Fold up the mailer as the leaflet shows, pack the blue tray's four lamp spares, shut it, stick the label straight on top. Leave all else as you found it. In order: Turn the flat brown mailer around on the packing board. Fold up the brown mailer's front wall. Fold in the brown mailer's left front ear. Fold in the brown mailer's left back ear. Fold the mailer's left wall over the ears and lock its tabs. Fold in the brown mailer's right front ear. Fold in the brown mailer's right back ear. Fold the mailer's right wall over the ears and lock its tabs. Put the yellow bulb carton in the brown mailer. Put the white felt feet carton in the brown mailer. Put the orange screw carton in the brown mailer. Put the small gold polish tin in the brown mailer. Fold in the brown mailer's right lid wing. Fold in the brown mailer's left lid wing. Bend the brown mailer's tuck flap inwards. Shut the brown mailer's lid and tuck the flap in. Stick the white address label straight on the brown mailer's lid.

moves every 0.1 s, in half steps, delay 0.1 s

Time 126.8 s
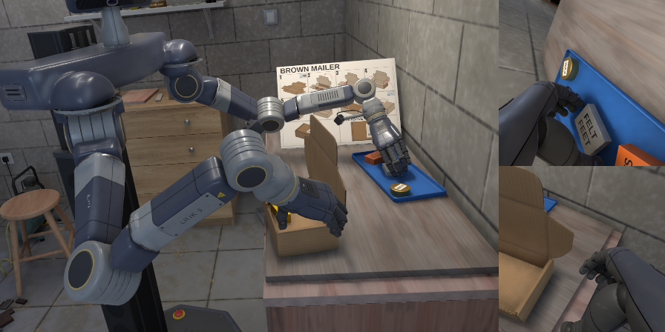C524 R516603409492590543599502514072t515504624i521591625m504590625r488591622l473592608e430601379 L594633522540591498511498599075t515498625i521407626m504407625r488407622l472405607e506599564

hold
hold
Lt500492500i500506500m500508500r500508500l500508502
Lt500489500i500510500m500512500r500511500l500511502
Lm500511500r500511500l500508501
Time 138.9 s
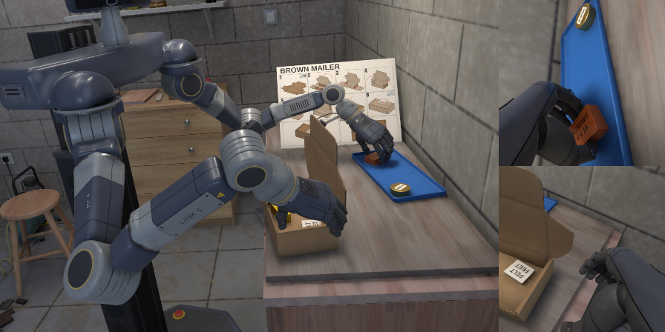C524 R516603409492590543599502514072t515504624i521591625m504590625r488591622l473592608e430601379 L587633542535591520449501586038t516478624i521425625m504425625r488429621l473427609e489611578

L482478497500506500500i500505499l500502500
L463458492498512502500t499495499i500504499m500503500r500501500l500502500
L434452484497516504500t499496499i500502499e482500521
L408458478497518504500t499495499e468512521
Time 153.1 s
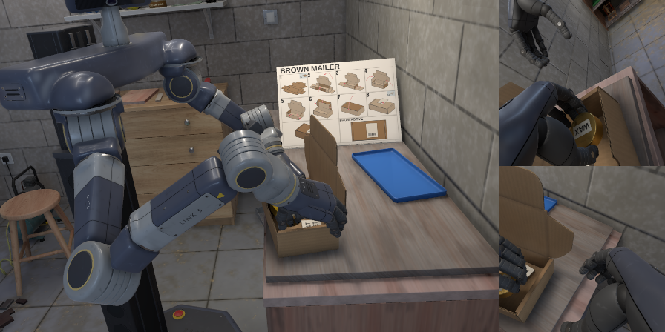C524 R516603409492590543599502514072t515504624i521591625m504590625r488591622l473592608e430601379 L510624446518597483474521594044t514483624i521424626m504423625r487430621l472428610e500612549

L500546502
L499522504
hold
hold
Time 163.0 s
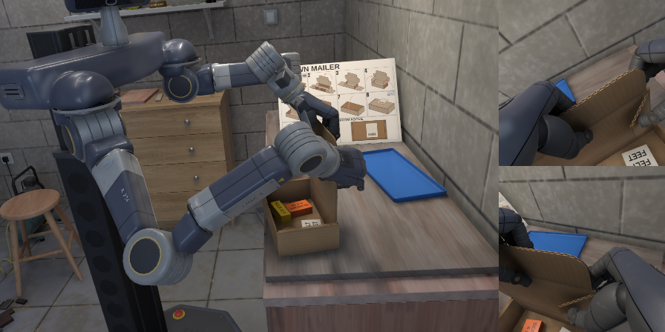C524 R536597444489571570599500515010t514526624i520551625m504552624r488550622l472590609e451603390 L533591464502598482400501498000t516461623i521449626m502451624r488452621l472451610e520560547

Rt502522492i499483492m501493497r501492496l500498500 Lt505463479i497523488r501505498
Rt501510497i500492497m501497499r501496498l500499500 L496514501t502481492i499511495m501504498r500502499
Rt500499500i499500500m500501500r500501500l500501500 L496508501t500501500i500499500m500499500r500499500
R496498499t500498500i499502500m499503500r500503500l500503499 L496504501t500502500i500498500m500498500r500498500l500498500
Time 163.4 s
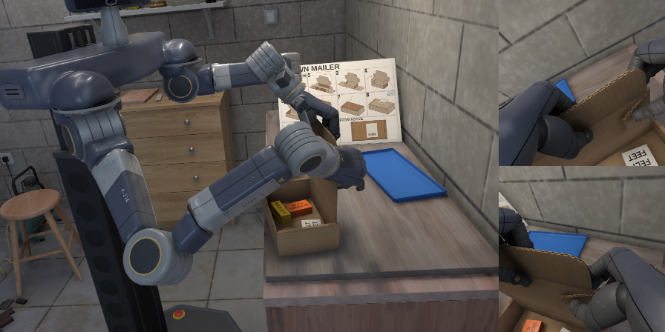C524 R536597444489571570599500515002t515532623i521549624m505550624r488549622l472587609e451603390 L533591464501598482400501498000t516461623i522449626m502450624r487452622l472451610e520560547

R492498499t500498500i500504500m499504500r500504500l500504499 L496498501t500503500i500497500m500497500r500497500l500496500
R488498498t500497500i500504500m500504500r500505500l500504498 L498486502t500503500i500497500m499496500r500496500l499495500
R487496496t500491500i500514500m500514501r500513500l501506498e491498492 L498476502t500508500i500486501m499489500r500489500l500487500
R486490485t501480501i500522500m500519501r499526499l500510496e492492488 L496458499t499515500i499484499m500483500r500480500l500482500e499474494
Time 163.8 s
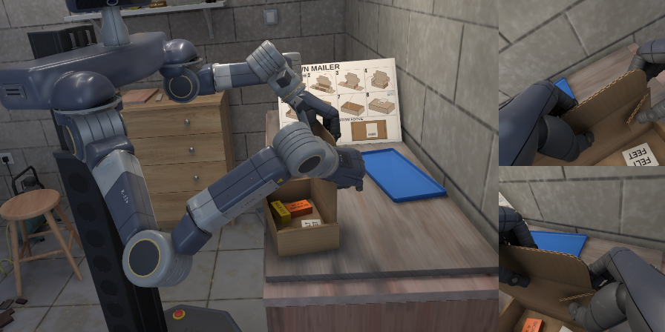C524 R535597443489571570599500515011t514528623i520554625m504554624r488553622l472590609e450604389 L533590464501598483400500498003t516465624i522446626m502447624r487449622l472448609e520560547

R489482472t501478500i500524499m500522501r499521500l500508497 L496438499t499522500i499480499m500477501r500474500l500476500e497452495
R496470455t502480500i501516500m500514501r500511500l500504498 L501432506490500500500t499526500i499476499m500479501r500477501l500474500e493448517
R502456440t501494500i501505500r501505500l500501500 L504440513476500498500t500521500i500478500m501483501r500479500l500477499e492474543
R508444457492500499500t500504501l500498501 L510450526466498496500t500511500m502485500l501486498e493508562
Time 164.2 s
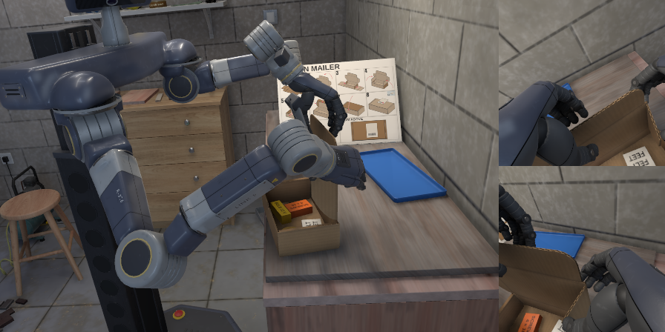C524 R533594437489571570599500515056t515506624i520578624m504576625r487576622l472598606e448601386 L533578463501598480400500498047t515486624i521424625m501424625r487423622l472422610e519551548

R511438496478498496500t499510501l500497501 L516454537464500498500r500491499l501494498e491530574
R510444536470498495500t500510500r500501500l500495502 L525468555464502498500m502494500e484552591
R507456562466498494500t500507500l500495502 L534488573464502498500m501498500e473584597
R503464574467498492500l500497501 L536512583468502498500e461610597
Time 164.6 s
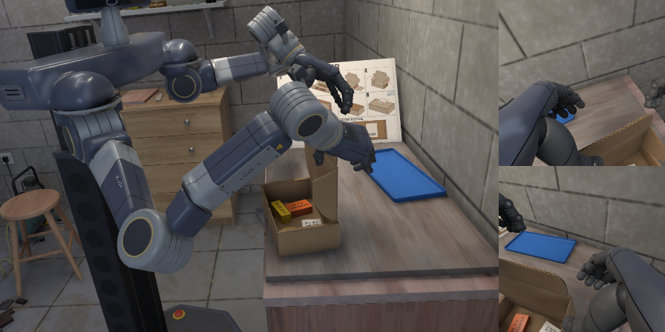C524 R536582433491579560599500516051t515512625i521578625m504578625r488579622l473593608e454588383 L537569470503590456400502498072t515497624i521410625m503410625r487409622l473410609e517556564

R501470575469498493500l500497501 L534536587474504500500e443616594
R494470572468496495500l500496500 L528554584478504500500e426612585
R486468571468496495500l500494500 L521566579482504501500
R483468572468496495500l500492500 L512576571484504501500
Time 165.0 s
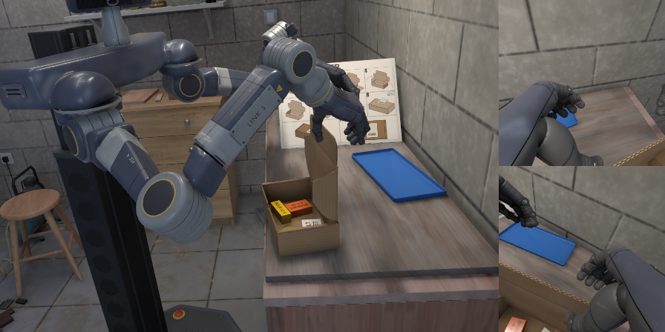C524 R536575448494592538598499518047t515516624i521578625m504578625r488579622l473586610e463575385 L545575488502578438400502500072t515497624i521410625m504409625r487409621l473410609e505580584

R483468574470496495500l499496499 L507582564486506502500
R486476556478496496500l499500499 L500586547483506503500e404596516
R494490525490498498500l500501499 L491590527481506505500e407590498
R498498502 L490566510485504504500
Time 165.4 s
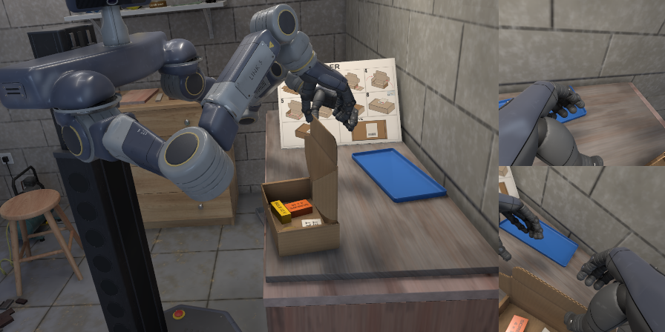C524 R533569463496598518598500521047t515516625i521578625m504578625r488579622l472580610e472562393 L547592501498569428400501504072t515497624i521409625m504409625r487409621l473410609e483603592

L494528499494502501500
hold
hold
L498498502
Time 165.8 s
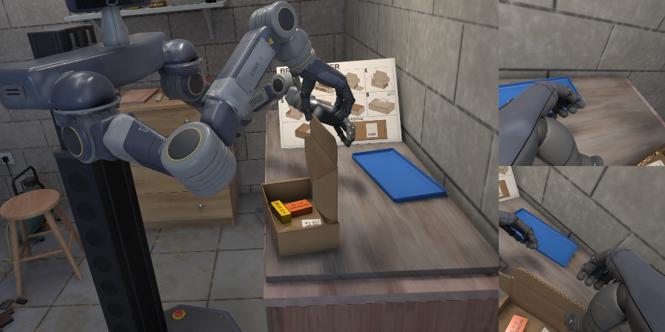C524 R533569463496598517598500521047t515516625i521578625m504578625r488579622l473580609e473561393 L546601502496564423400500506072t515497624i521409625m504409625r487409621l473410609e474612590

hold
hold
R496500499 L498498502
hold
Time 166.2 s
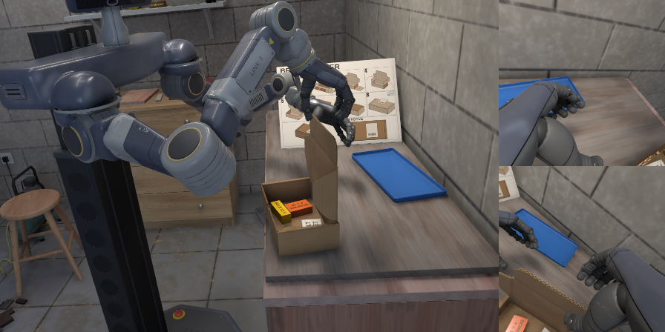C524 R533569463496598517598500521047t515516625i521578625m504578625r488579622l473580609e473561393 L546601502496564423400500506072t515497624i521409625m504409625r487409621l473410609e474612590

R496500499
hold
hold
R496510499t500505500i500496501m500495500r500495500l500495500 L494498499
R494522499
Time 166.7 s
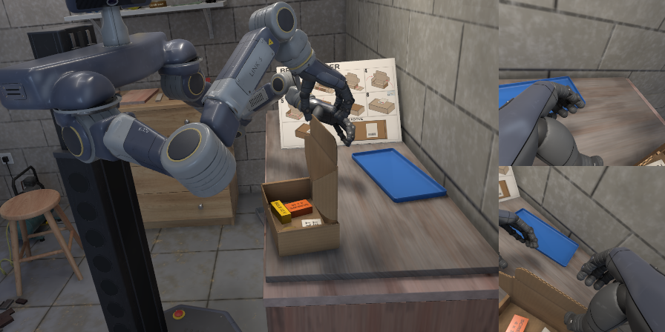C524 R533569463496598517598500521047t515516625i521578625m504578625r488579622l473580609e473561393 L546600503496564424400500506072t515497624i521409625m504409625r487409621l473410609e474612590

R494526499500500498500t500505500i500496500m500495500r500495500l500495500 L494498499
R496526499t500504500i500494500m500495500r500495500l500495500e493516493 L492498499
R496528499t500504500i500494500m500495500r500495500l500495500e495512495
R496528499t500504500i500495500m500495500r500495500l500495500e496516497 L494498499
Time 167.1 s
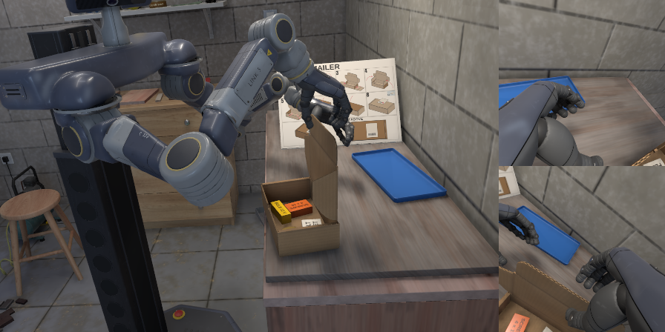C524 R533574463497598517598499521036t515521625i521573625m504572625r488573622l473574609e472565392 L545600503496564424400500506072t515497624i521409625m504409625r487409621l473410609e474612590

R498526500t500505500i500494500m500495500r500495500l500495500e494518497
R498526500t500505500i500494500m500495500r500495500l500495500
R496528499t500505500i500494500m500495500r500495500l500495500
R498528500t499505500i500494500m500495500r500495500l500495500
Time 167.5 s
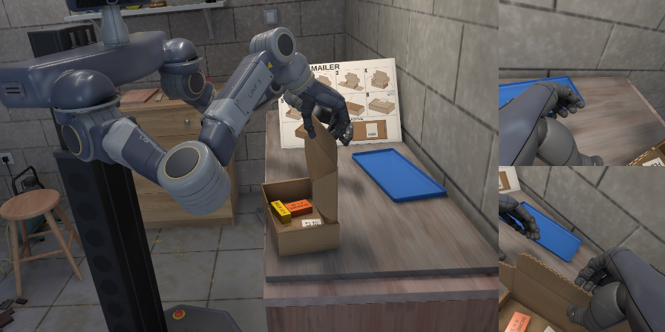C524 R533580463497598517598499521024t516526625i521566626m504566625r488566622l473568609e470569391 L544600502496564424400500506072t515497624i521409625m504409625r487409621l473410609e473612590

R498526500t499505500i500494500m500495500r500495500l500495500
R498526500t500505500i500494500m500495500r500495500l500495500
R498526500t500505500i500494500m500495500r500494500l500495500
R498524500t500505500i500494500m500495500r500494500l500495500
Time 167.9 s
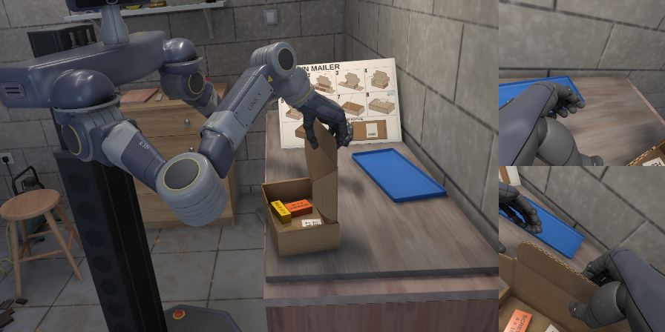C524 R533587463497598517598499521012t515532625i521559626m504560625r488560622l472562609e469573390 L544600503496564424400500506072t515497624i521409625m504409625r487409621l473410609e473612590

R498514500t500505500i500493500m500494500r500494500l500495500
R498506500t500506500m500494500r500494500l500495500
R498502500500500502500t500506500i500497499l500496500
Rt501509497i499493498m500498499r500494500l500493500
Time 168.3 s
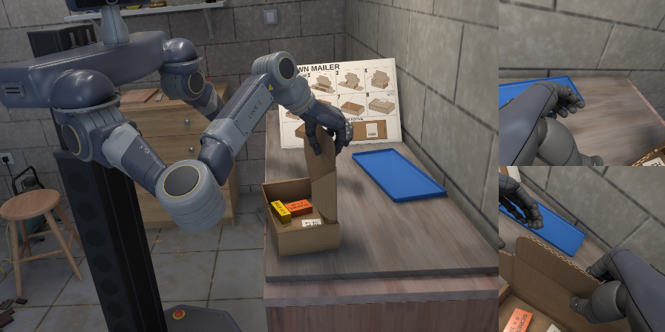C524 R533590463497598517598499521001t515537625i521553626m504553626r488553622l472555609e468575390 L544600502496564424400500506072t515497624i521409625m504409625r487409621l473410609e473612590

R498502500t503524489i498485493m501495496
R498506500t505537479i498477489m501491494
R498512500t506540476i498475487m501490494r501493496
R498518500t506541475i499475487m500490495r501492496
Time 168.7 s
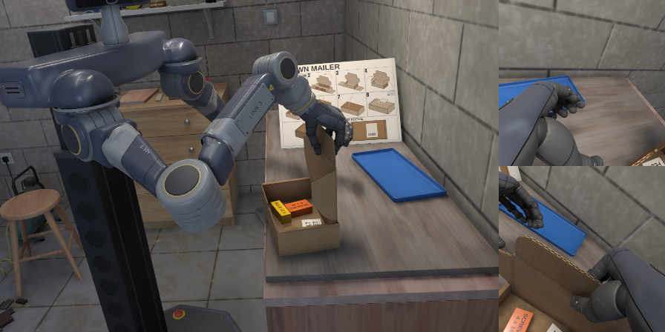C524 R533591463496598517598500521000t515539624i519551626m504551624r488549623l472549609e469575390 L544600503496564424400500506072t515497624i521409625m504409625r487409621l473410609e473612590

R498518500t506540476 L498500500
R496518499t505540476r502493497
Rr502493497e498502498
R498518500
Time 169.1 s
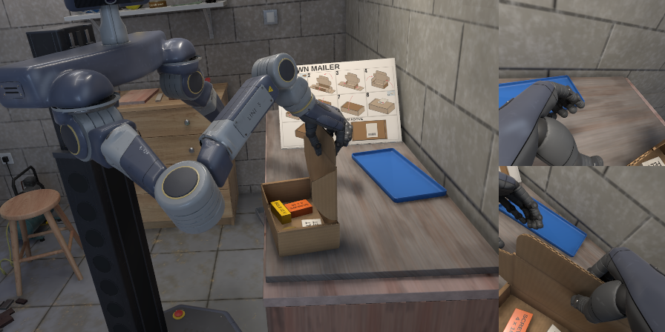C524 R533591463497598518598499521000t515539624i521551626m502550624r487549622l472549609e468576390 L544600503496564424400500506072t515497624i521409625m504409625r487409621l473410609e473612590

hold
hold
hold
L500500498
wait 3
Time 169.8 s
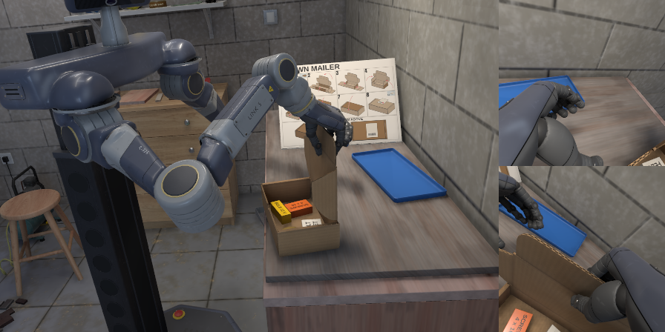C524 R533591463497598518598499521000t515539624i521551626m502550624r487549622l472549609e468575390 L544600502496564424400500506072t515497624i521409625m504409625r487409621l473410609e474612590

L490498498t500493500i500505500m500505500r501505500l500505500
L480498497l500505500
L472498497500498500500i500505500m500505500r500505500l499503500
L470498497t500495500i500505500m500505500r500505500l499499499
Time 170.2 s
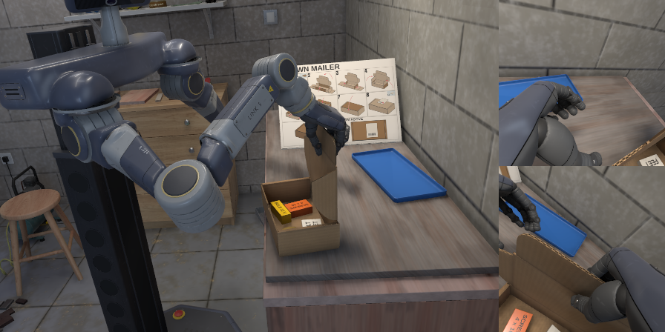C524 R533591463497598518598499521000t515539624i521551626m502550624r487549622l472549609e468575390 L541600502496564423400500506063t515491624i521414625m504413625r488413621l474417611e473613590

L466498494502498500500t500495500i500505500m500505500r500505500l499497498
L465498490504496501500t500496500i500505500m500505500r500505500l499495498
L466496484504496501500t501496500i500505500m500505500r500505500l499492498
L467496478504498501500t501497501i500505500m500505500r500505500e506498499
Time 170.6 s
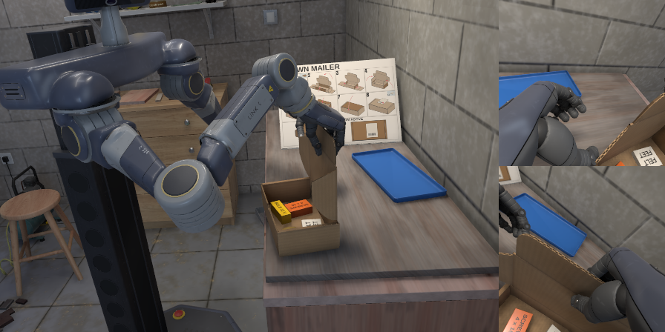C524 R533591463497598518598499521000t515539624i521551626m502550624r487549622l472549609e468575390 L535600501498565424400500503049t513484624i521419625m504419625r488418621l473417611e470615589

L470498474504498501500t502497501i500505500m500505500r500505500e513496498
L473496471504496499500t502498501i500505500m500505500r500505500e521496494
L478496466t502497500i500505500m500505500r500505500
L484496463504498501500t503497500i500505500m500505500r500505500
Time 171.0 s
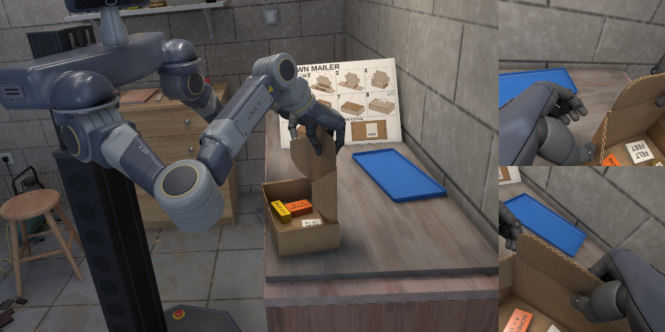C524 R533591463497598517598499521000t515539624i521551626m502550624r487549622l472549609e468575390 L529599496500568426400501500037t512478624i521425625m504425625r488424621l472410609e472614588

L488498463504496501500t504497500i500505500m500505500r500505500
L494496466504496501500i500505500m500505500r500505500
L499496469504498501500t503498501i500505500m500505500r500505500
L505496470504496501500i500505500m500505500r500505500
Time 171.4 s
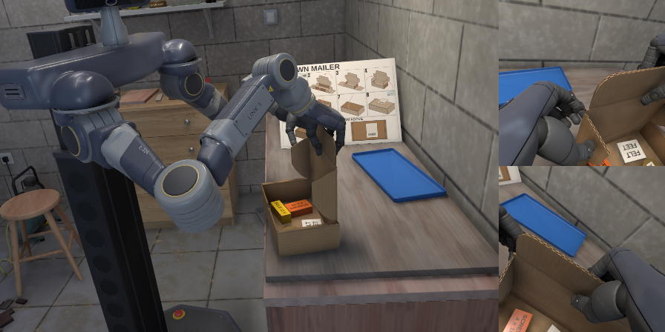C524 R533591463497598518598499521000t515539624i521551626m502550624r487549622l472549609e468575390 L527599489501570429400500498028t512474624i521431625m504431625r488431621l472410609e480613585

L506496475t503498501i500505500m500505500r500505500
L508498479500496500500t503503500i500505500m500505500r500505500
L509498483i500505500m500505500r500505500
L508496487500496500500i500505500m500505500r500505500
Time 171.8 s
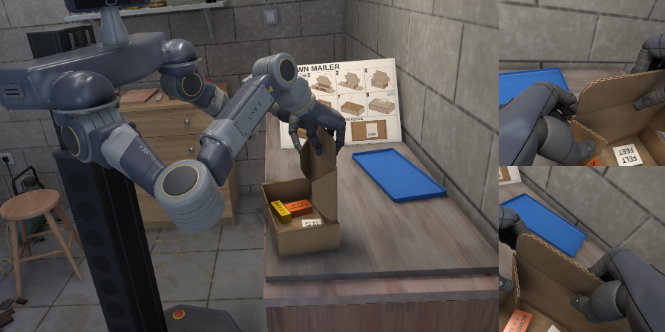C524 R533591463497598518598499521000t515539624i521551626m502550624r487549622l472549609e468575390 L528598485503571429400500496023t512475625i521437625m504437625r488437621l472410609e487611581

L510496490i500505500m500505500r500505500
L510498492500496498500i500505500m500505500r500505500
L509498495i500505500m500505500r500505500e508492499
L506496499500496500500i500506500m500505500r500505500
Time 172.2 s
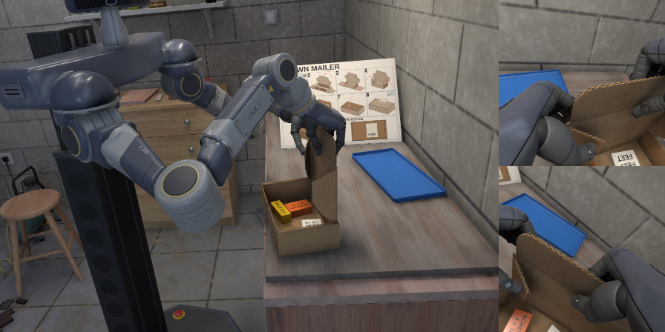C524 R533591463497598518598499521000t515540624i521551626m502550624r487549622l472549609e468575390 L530598483505571430400500493020t513478624i521443626m504443626r488442622l472410609e489610579

Li500506500m500505500r500505500
Lt503492499i500502499m500501499r500506500
L500500498t503479495i499508495m500503497
Lt505465488i499514491m500506495l500501500
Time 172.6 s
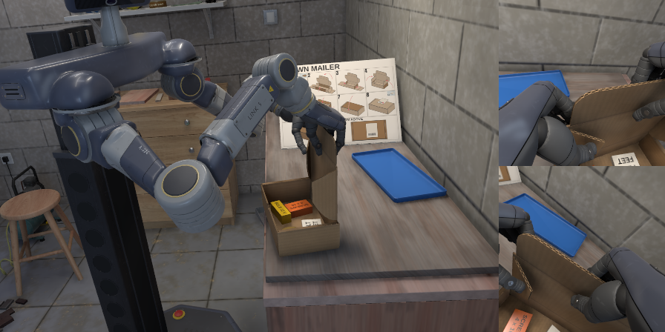C524 R533591463497598518598499521000t515540624i521551626m502550624r487549622l472549609e468575390 L531597483506571430400500492014t513478624i521449626m504448625r488449622l472410609e490609579

Lt505465486i499516490m500507496
Lt502478492i498514493m500506498r501504498
Rt504532484i498481491m503492496r501495498 Lt501487496i497510496m501504499r500503498l500501500
R496512499t501511496i499493498m501498499r500498499 Lt501496499i500504499m501501500r500501499l500500501
R496506499t500499500i500501500m500501500r500501500l500501500 Lt500501500i501499500m500499500r500499500l500499500
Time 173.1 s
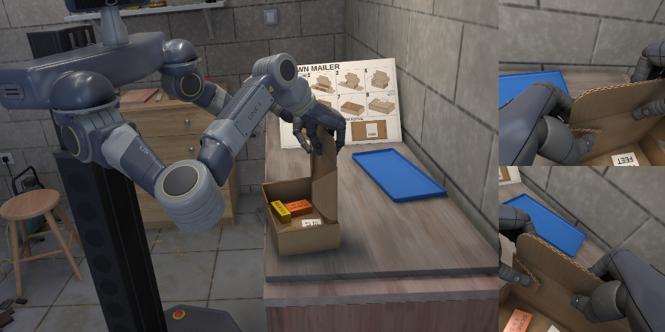C524 R533591463497598518598499521000t516539624i521551626m502550624r487549622l472549609e468575390 L531597483506571430400500492002t514468623i522451624m504450623r488451621l472411609e491609579

R496502499t500498500i500502500m498502500r500502500l500503500 L496498501t500502500i501497500m499497500r500497501l500497500
R496496499t500497500i500506501m499503500r500504500l500504500 L492498501t500502500i502496500m499496500r500495501l500497499
Rt500497500i500506501m499504500r500505500l499505500 L487496502t500503500i501495500m500495500r500494500l500496498
R496496501t499489500i500514499m499511501r500514500l499514500 L485494505t501513500i501481501m500480501r500480501l501494497
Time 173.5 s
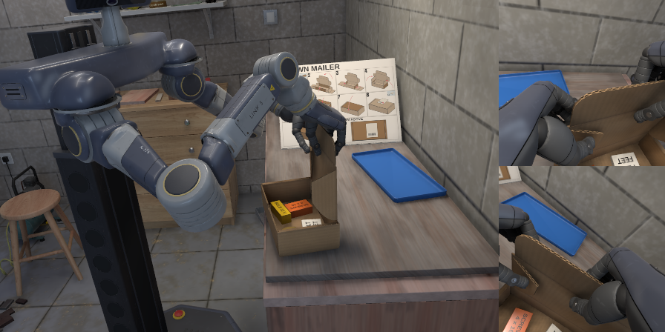C524 R533590463496598517598500521001t516536625i521552626m501552624r487551622l472551609e469575390 L531597483506571430400500492009t514472623i523448624m504448623r488448622l472410609e491609579

R494486509505500495500t499488500i500520499m501510501r499514500l500516500 L482488519t501525500i501475500m499476501r498472500l499489495
R493476517510500490500t500493500i500513499m501510500 L482478533t502536499i499466500m500473502r500471500l500489495
R495474519512500488500i500506499m502506500r500507499l501508500 L485464552t501532498i498473500m501476501r500480500
R494474521512498488500t500501500i500499500m502504500r501503499 L489460563500502500500t500513499i497484500m501483500r501485499l500493497e478482543
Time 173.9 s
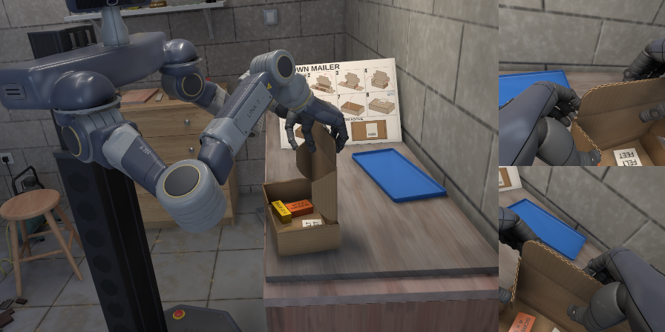C524 R532588465500598521598496521026t515525625i521569626m502563625r486565622l472566609e468575390 L528595487506571430400500492057t515495624i524423625m503424625r487422622l472403606e489608581

R494476521514498490500 L499488553500514500500t500497501r500491499l499495497
R494474521514498488500 L508524534500526500500t500489502m500496500
R495476519512500488500 L514548515500530500500t500490501l500498499
R495476517512500490500e496504497 L512560500500530498500r500499500
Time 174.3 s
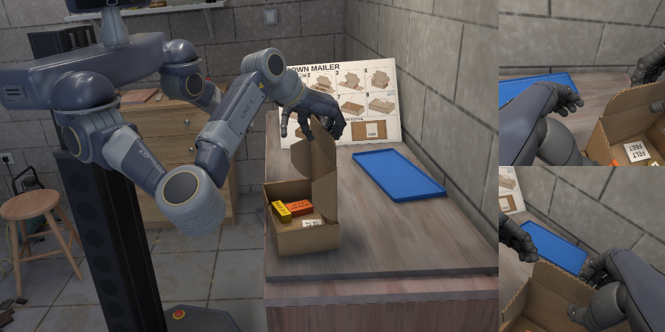C524 R532582470508595530597486521026t515526625i521568626m504567625r487568621l472570609e468578390 L527592498499571429400500502083t515506624i521407625m504407625r487407621l472397603e479610589

R496486511 L506564491500530498500l500501501
R495494503502500498500 L502562490501530496500l500502501
L500562490501530494500l500503502e477516494
L500560488501530494500l500504502e487510496
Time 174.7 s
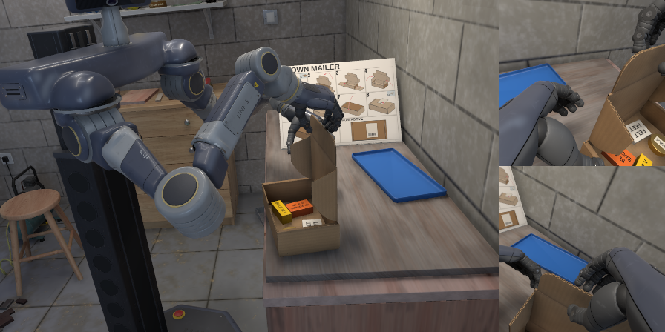C524 R532579473512593535596480520026t515526625i521568626m504567625r487568621l472570609e468578390 L529606497484571431403501525077t515499624i521407625m504407625r487406621l472397603e470617587

L500560488503530494500l500505503
L498558486503530494500l501505503
L497556483501530494500l501505502
L493552483501528494500
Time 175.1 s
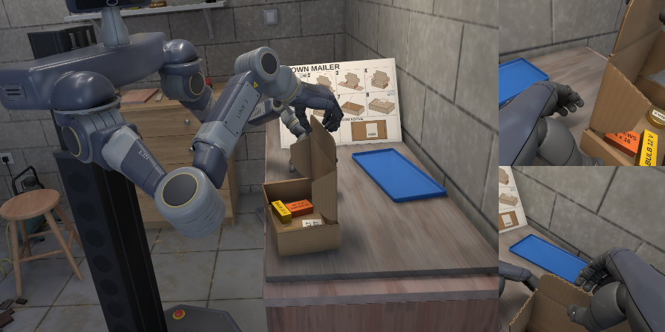C524 R532579473512593535596480520026t515526625i521568626m504567625r487568621l472570609e468578390 L529619495471572437411504546077t515499624i521407625m504407625r487406621l472402606e468619585

R498500500 L493532491503516494500
L496510497
L498500500500500500500
hold
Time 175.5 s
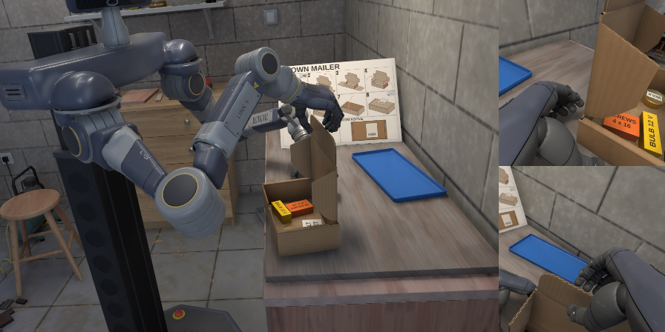C524 R532579473512593535596480520026t515526625i521568626m504567625r487568621l472570609e468578390 L528627492466574442418507557077t515499624i521407625m504407625r487406621l474409608e468620583

hold
R496500499501500494500t500505500i500495500m500496500r500496500l500496500 L494498497
R494500501502500488500t500506500i500494500m500495500l500495500 L493498493
R494500501502500488500t500506500i500494500r500495500l500495500 L492498490
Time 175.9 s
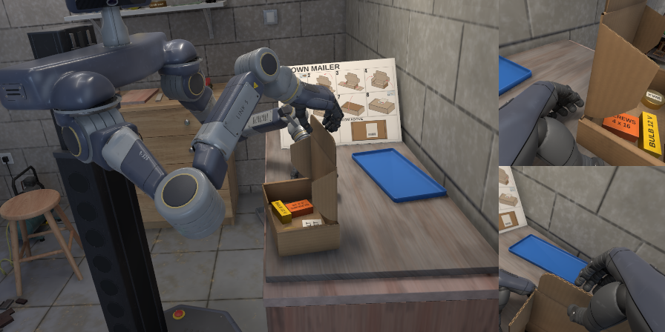C524 R532579473513592536596478520025t515527625i521567626m504567625r487567621l472569609e467579390 L528627492465574442418506557077t515499624i521407625m504407625r487406621l474409608e468620583

R494498501500500488500t500505500i500494500m500495500r500495500l500494500 L492500490
Rt500505500i500494500m500495500r500495500l500494500 L491500492
R496500499t500505500i500494500m500495500r500495500l500494500 L491500492500502500500
Rt500505500i500493500m500495500r500495500l500494500 L491498492
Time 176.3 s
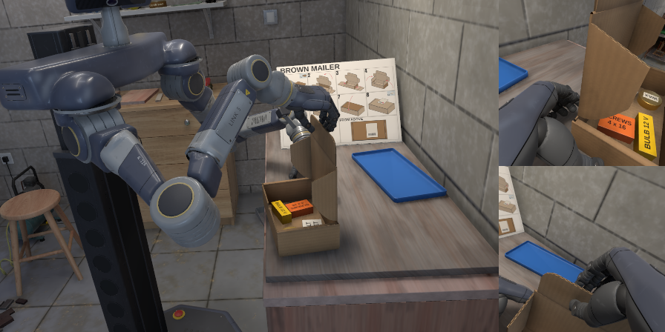C524 R531579473521591536593471520011t515534625i521559626m504560625r487561621l472562609e465582389 L526627490465574442418506557077t515499624i521407625m504407625r487406621l474409608e468621583

Rt500505500i500493500m500495500r500495500l500494500 L493498493
Rt500505500m500495500r500495500l501494500 L495498495
R498500500501500496500t500500499i500498499m500495500r500495500
R496506499503500484500t501516493i499488495m501497498r500493500l500495500
